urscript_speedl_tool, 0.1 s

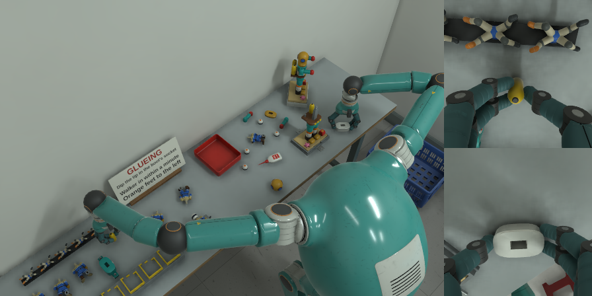R 457 1455 1209, 2 100 0, 100 -2 3, 52, tips 0 -35 145, 12 34 146, -12 34 146. L -432 1440 716, 0 100 1, 75 0 66, 9, tips 0 13 145, 12 -13 146, -12 -12 146. Base. Camera 1475, -3 80 60, 100 3 0

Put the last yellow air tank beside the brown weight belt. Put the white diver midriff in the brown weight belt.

speedl(in_tool([0.000, 0.001, -0.074, 0.00, 0.00, 0.00]), a=5) # right
rq_move(181) # right
set_thumb([0.000, 0.000, 0.000]) # right
set_index([0.000, 0.000, 0.000]) # right
set_middle([0.000, 0.000, 0.000]) # right
speedl(in_tool([0.001, 0.001, -0.073, 0.00, 0.00, 0.00]), a=5) # left
rq_move(255) # left
set_thumb([0.000, 0.000, 0.000]) # left
set_index([0.000, 0.000, 0.000]) # left
set_middle([0.000, 0.000, 0.000]) # left
set_base([0.000, 0.000, 0.00])
